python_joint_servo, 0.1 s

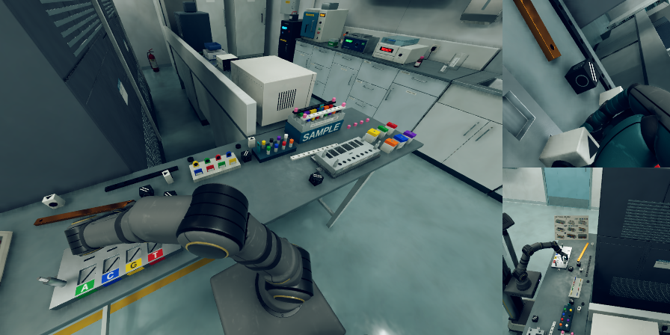R joints -56 25 2 95 -52 62 85, 413 318 57, 7 -23 -97, 99 -10 10, 21, tips 8 16 104, 13 62 106, 5 37 56. Torso joints 489. Base. Camera 11 123 583, 62 -32 -72, -45 -89 0
arm.servo_j([-0.971, 0.429, 0.028, 1.651, -0.903, 1.075, 1.489])
arm.gripper.move(0.021)
arm.move_thumb(0.008, 0.016, 0.104)
arm.move_index(0.013, 0.062, 0.106)
arm.move_middle(0.005, 0.037, 0.056)
torso.move(0.489)
base.move(0.000, 0.000, 0.000)

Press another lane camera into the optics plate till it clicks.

arm.servo_j([-0.970, 0.425, 0.029, 1.648, -0.901, 1.080, 1.483])
arm.gripper.move(0.022)
arm.move_thumb(0.011, 0.015, 0.104)
arm.move_index(0.013, 0.063, 0.106)
arm.move_middle(0.005, 0.037, 0.061)
